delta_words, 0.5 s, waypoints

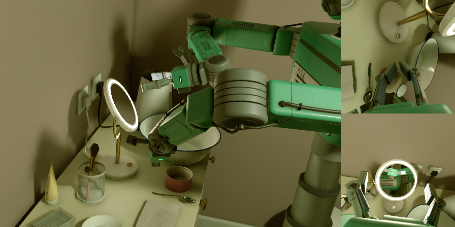R -22 448 1178, -94 32 15, 19 9 98, 116. L 20 665 1105, -11 74 66, -14 -67 73, 9. Camera 775, 5 42 91, 99 -11 0

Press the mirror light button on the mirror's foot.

R right 0 L right 13 up 14 near 19 tipaway 0 open 93
